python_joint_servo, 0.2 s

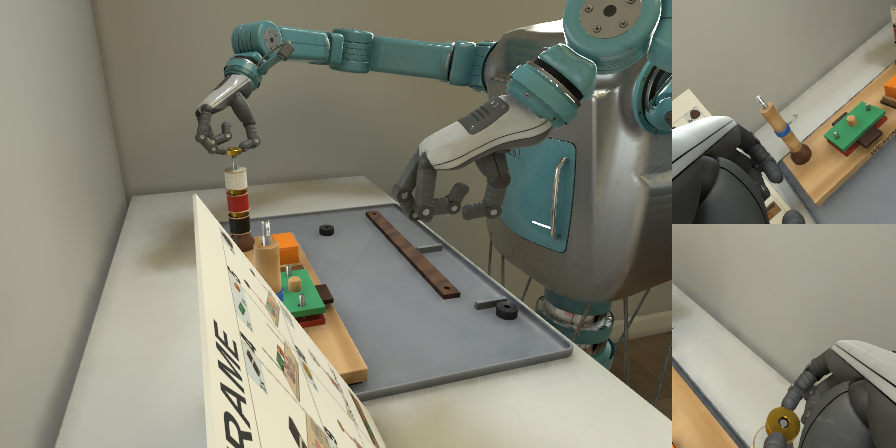R joints 110 35 -91 76 101 -51 27, 653 -103 195, -14 38 -91, 94 35 1, 13, tips 17 26 107, 18 64 108, 6 44 67. L joints 144 79 -118 128 86 -61 47, 469 280 198, -3 -19 -98, -99 15 0, 17, tips 17 -24 106, 17 -70 107, 6 -44 74. Torso joints 212. Base. Camera 708 698 384, -26 -89 -37, -96 28 -1
right.servo_j([1.912, 0.604, -1.588, 1.323, 1.767, -0.899, 0.471])
right.gripper.move(0.013)
right.move_thumb(0.017, 0.026, 0.107)
right.move_index(0.018, 0.064, 0.108)
right.move_middle(0.006, 0.044, 0.067)
left.servo_j([2.509, 1.381, -2.064, 2.233, 1.504, -1.063, 0.812])
left.gripper.move(0.017)
left.move_thumb(0.017, -0.024, 0.106)
left.move_index(0.017, -0.070, 0.107)
left.move_middle(0.006, -0.044, 0.074)
torso.move(0.212)
base.move(0.000, 0.000, 0.000)

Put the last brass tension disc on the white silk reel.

right.servo_j([1.900, 0.605, -1.589, 1.326, 1.760, -0.889, 0.470])
right.gripper.move(0.010)
right.move_thumb(0.017, 0.027, 0.106)
right.move_index(0.019, 0.061, 0.107)
right.move_middle(0.006, 0.044, 0.066)
left.gripper.move(0.018)
left.move_index(0.017, -0.070, 0.108)
